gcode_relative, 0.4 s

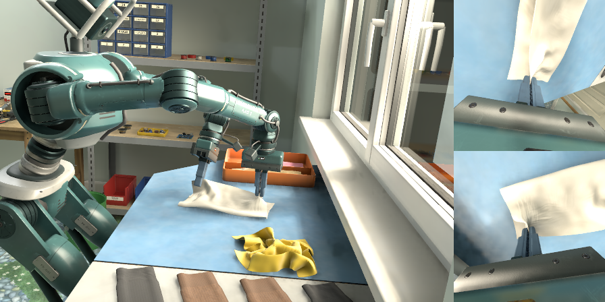R 563 -36 787, 1 1 -100, -98 18 0, 2. L 382 1 786, -16 -41 -90, -15 -89 43, 2. Base. Camera 521 -1224 1242, -5 96 -28, 100 7 6

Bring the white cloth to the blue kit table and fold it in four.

T1 G91 G1 X2.7 Y8.9 Z-11.4 A0.0 B0.3 C-0.7 S1.8
T2 G91 G1 X3.0 Y11.4 Z-10.9 A-1.8 B-0.2 C-0.6 S0.9
